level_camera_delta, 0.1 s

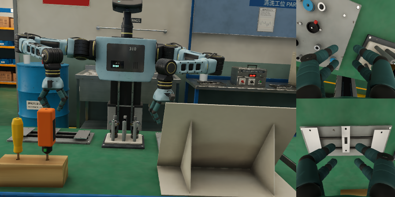R -397 289 1161, 0 100 0, 100 0 3, 39, tips 18 -28 131, 19 27 131, -19 27 131, -19 -27 131. L 75 308 1111, -1 100 0, -95 -1 -33, 29, tips 19 23 131, 19 -22 131, -19 -23 131, -19 22 131. Base. Camera 415, 1 19 98, 100 -5 0

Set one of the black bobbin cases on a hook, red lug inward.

R500500500500500500501t500500500i500501500m500501500r500500500 L569537493499549499501t500500500i500500500m500500499r500500500 B500500500
